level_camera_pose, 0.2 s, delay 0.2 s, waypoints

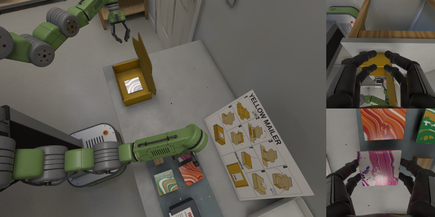R 116 806 117, 0 100 0, -91 0 -42, 84, tips 18 -53 147, 18 47 147, -18 48 146, -18 -52 147. L -217 772 748, 19 82 -54, 94 0 34, 16, tips 18 16 146, 18 -16 146, -18 -16 147, -18 16 147. Base. Camera 885, 2 93 37, 100 -3 0
R529702279500600500409500458084t500500500i500500500m500500500r500500500 L446693437519582446594500534016t500500500i500500500m500500500r500500500 B500500500

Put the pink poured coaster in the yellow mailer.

R529694279500600499409500458069t500514500i500475497m500473497r500530498 L446693437520582446594499534016i500501500r500501499
